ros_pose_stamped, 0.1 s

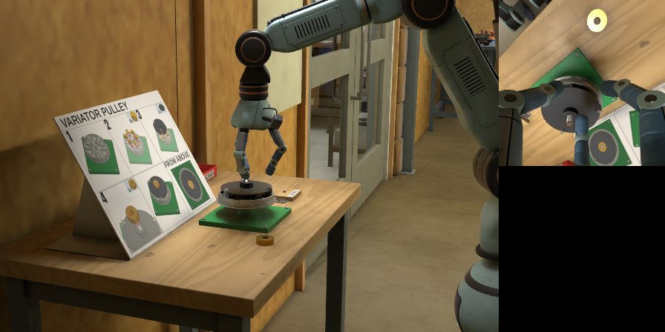R 453 166 132, 0 -1 -100, 91 41 0, 50, tips 0 -33 146, 28 17 146, -29 17 147. Base. Camera -123 1498 486, 39 -89 -23, -92 -40 0
pose: {position: {x: 0.4527, y: 0.1664, z: 0.1320}, orientation: {x: 0.545, y: 0.839, z: -0.003, w: 0.003}}
gripper: {position: 0.0499}
thumb: {thumb_x: 0.0000, thumb_y: -0.0326, thumb_z: 0.1464}
index: {index_x: 0.0285, index_y: 0.0168, index_z: 0.1463}
middle: {middle_x: -0.0287, middle_y: 0.0165, middle_z: 0.1465}
base: {forward: 0.0000, left: 0.0000, turn_left: 0.000}

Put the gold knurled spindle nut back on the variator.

pose: {position: {x: 0.4384, y: 0.1841, z: 0.1302}, orientation: {x: 0.382, y: 0.924, z: 0.000, w: -0.001}}
gripper: {position: 0.0495}
thumb: {thumb_x: 0.0000, thumb_y: -0.0327, thumb_z: 0.1464}
index: {index_x: 0.0286, index_y: 0.0169, index_z: 0.1462}
middle: {middle_x: -0.0290, middle_y: 0.0162, middle_z: 0.1464}
